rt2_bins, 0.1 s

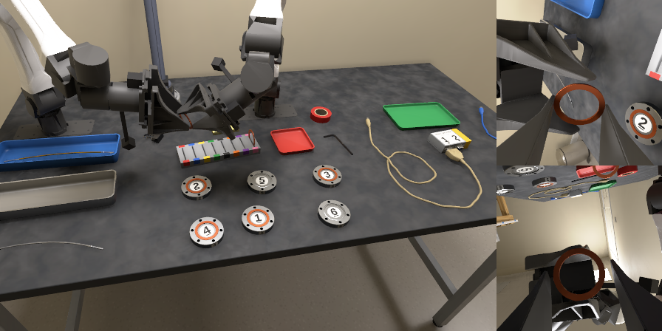R 288 53 973, -1 98 -18, -100 -1 0, 60. L 288 67 977, 8 -83 -54, -2 55 -84, 47. Camera 908 60 1393, -72 17 -67, 20 98 4

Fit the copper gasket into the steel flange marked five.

0 128 128 128 128 128 128 9 125 130 126 130 129 126 99
